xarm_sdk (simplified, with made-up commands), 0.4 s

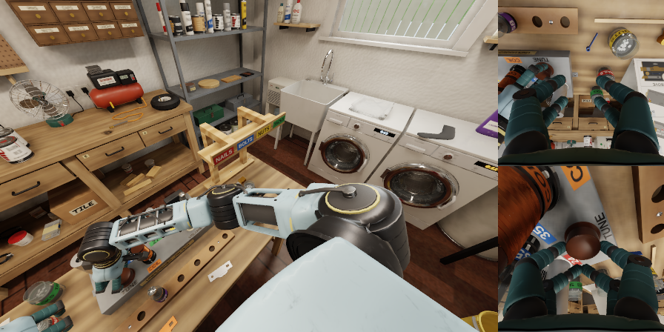R 497 133 76, 15 30 -94, -86 50 2, 43, tips 18 -27 130, 19 33 131, -19 7 126, -19 -5 125. L 422 236 184, 33 0 -94, -1 100 0, 42, tips 18 29 131, 19 -29 131, -19 -28 131, -19 29 131. Base. Camera 110 -57 680, 49 -52 -70, -73 -69 0
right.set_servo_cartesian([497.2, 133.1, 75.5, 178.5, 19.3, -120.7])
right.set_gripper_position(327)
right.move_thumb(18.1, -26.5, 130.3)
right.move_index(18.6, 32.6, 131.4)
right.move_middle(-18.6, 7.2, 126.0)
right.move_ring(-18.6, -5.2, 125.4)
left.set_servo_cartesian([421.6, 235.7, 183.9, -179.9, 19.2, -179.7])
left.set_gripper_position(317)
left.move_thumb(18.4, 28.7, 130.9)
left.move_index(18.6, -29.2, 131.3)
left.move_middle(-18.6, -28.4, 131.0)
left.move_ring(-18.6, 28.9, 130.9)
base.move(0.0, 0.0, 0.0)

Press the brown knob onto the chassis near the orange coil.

right.set_servo_cartesian([496.4, 134.5, 92.3, 178.5, 19.3, -120.7])
right.set_gripper_position(503)
right.move_thumb(18.0, -38.6, 130.3)
right.move_index(18.6, 43.1, 130.8)
right.move_middle(-18.6, 31.6, 130.3)
right.move_ring(-18.6, -31.0, 130.2)
left.set_servo_cartesian([421.4, 235.6, 183.9, -180.0, 19.2, -179.7])
left.move_thumb(18.9, 28.1, 130.7)
left.move_index(18.6, -29.1, 131.4)
left.move_middle(-18.6, -28.8, 131.0)
left.move_ring(-18.6, 29.1, 130.9)
